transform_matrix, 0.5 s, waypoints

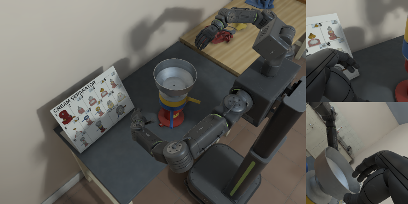R 396 -9 1213, 14 52 -84, -11 85 51, 30, tips 13 18 104, 18 61 105, 4 60 105, -11 61 102, -23 63 92. L 443 360 942, 4 -60 -80, -97 17 -17, 64, tips 13 -1 104, 19 -78 105, 5 -78 105, -8 -34 56, -18 -32 50. Base. Camera -141 894 2117, 42 -43 -80, -72 -70 0
right matrix: -0.984 -0.107 0.143 0.396 -0.016 0.852 0.524 -0.009 -0.178 0.513 -0.840 1.213; gripper: 0.030; thumb: 0.013 0.018 0.104; index: 0.018 0.061 0.105; middle: 0.004 0.060 0.105; ring: -0.011 0.061 0.102; little: -0.023 0.063 0.092
left matrix: -0.240 -0.970 0.038 0.443 -0.779 0.169 -0.603 0.360 0.579 -0.174 -0.797 0.942; gripper: 0.064; thumb: 0.013 -0.001 0.104; index: 0.019 -0.078 0.105; middle: 0.005 -0.078 0.105; ring: -0.008 -0.034 0.056; little: -0.018 -0.032 0.050
base: 0.000 0.000 0.000

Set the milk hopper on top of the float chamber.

right matrix: -0.984 -0.107 0.141 0.397 -0.018 0.853 0.522 -0.012 -0.176 0.512 -0.841 1.214; middle: 0.004 0.061 0.105; ring: -0.010 0.061 0.102; little: -0.023 0.062 0.092
left matrix: -0.239 -0.970 0.038 0.443 -0.780 0.169 -0.603 0.360 0.579 -0.174 -0.797 0.941; thumb: 0.012 -0.001 0.104; index: 0.020 -0.078 0.105; ring: -0.008 -0.034 0.055
